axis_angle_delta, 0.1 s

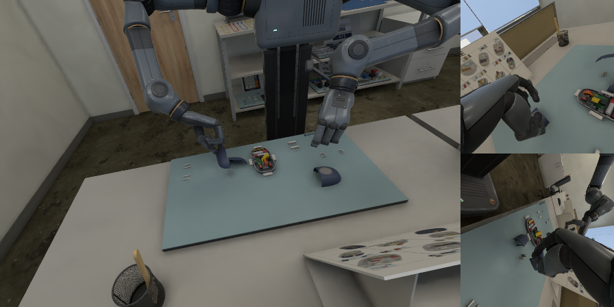R 477 -305 847, 51 15 -85, -30 95 -2, 0, tips 19 54 118, 25 65 125, 6 44 75, -13 40 67. L 500 -13 874, -7 -21 -98, -97 25 2, 10, tips 17 -28 108, 26 -65 109, 6 -44 75, -13 -40 66. Base. Camera 992 -180 1259, -77 -11 -63, -3 99 -14

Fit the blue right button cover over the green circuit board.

right position: 0.0 0.0 0.0; thumb: 0.2 0.3 -0.1; index: 0.0 -0.5 -0.1; middle: 0.0 0.0 -0.1; ring: 0.0 0.0 -0.1
left position: -1.5 -3.8 -1.0; rotation: -0.38 0.12 0.92 11.3; gripper: 1.0; thumb: 0.0 0.0 0.0; index: 0.0 0.0 0.0; middle: 0.0 0.0 0.0; ring: 0.0 0.0 0.0
